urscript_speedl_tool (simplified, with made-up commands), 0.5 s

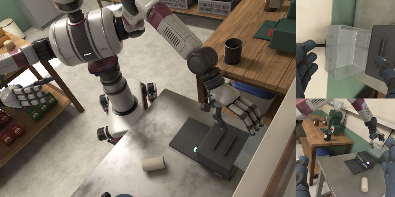R -488 461 541, 96 7 29, 29 -35 -89, 126, tips 0 -75 145, 23 74 147, 0 74 147, -23 74 147. L 140 615 371, 34 73 -60, -61 65 45, 99, tips 0 59 145, 23 -58 147, 0 -58 147, -23 -58 147. Camera 1718, -18 74 65, 97 23 0

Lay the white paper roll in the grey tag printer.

right: speedl(in_tool([0.000, 0.000, 0.000, 0.00, 0.00, 0.00]), a=5)
right: rq_move(0)
right: set_thumb([0.000, 0.000, 0.000])
right: set_index([0.000, 0.000, 0.000])
right: set_middle([0.000, 0.000, 0.000])
right: set_ring([0.000, 0.000, 0.000])
left: speedl(in_tool([0.094, 0.184, -0.083, -0.13, 0.13, -0.57]), a=5)
left: rq_move(36)
left: set_thumb([0.000, 0.000, 0.000])
left: set_index([0.000, 0.000, 0.000])
left: set_middle([0.000, 0.000, 0.000])
left: set_ring([0.000, 0.000, 0.000])
